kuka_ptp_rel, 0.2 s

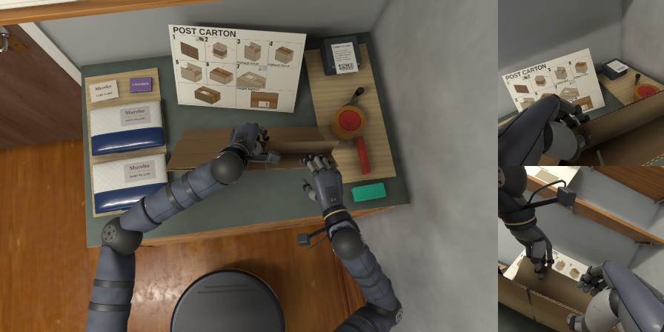R joints 24 49 0 130 44 -66 37, 545 -265 1107, 55 29 -78, 82 -2 57, 44, tips 15 17 124, 21 76 125, 4 76 125, -12 77 122, -28 79 109. L joints 85 -2 -67 68 50 -76 71, 635 -157 1071, -1 -37 -93, -100 3 1, 0, tips 20 -41 122, 29 -53 123, 4 -55 124, -12 -55 122, -27 -55 109. Torso joints 672. Base. Camera 352 -105 2034, 23 -1 -97, -4 -100 0

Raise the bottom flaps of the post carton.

R: PTP_REL {A1 -0.10, A2 -0.03, A3 -0.01, A4 -0.03, A5 -0.06, A6 0.09, A7 -0.05}
R: GRIP(42.4)
R: SET_thumb({thumb_x -0.1, thumb_y 1.9, thumb_z 0.0})
R: SET_index({index_x 0.0, index_y -1.6, index_z 0.0})
R: SET_middle({middle_x 0.0, middle_y -1.1, middle_z 0.0})
R: SET_ring({ring_x 0.0, ring_y -1.9, ring_z 0.0})
R: SET_little({little_x -0.5, little_y -2.2, little_z 0.0})
L: SET_index({index_x -0.2, index_y 1.1, index_z -0.9})
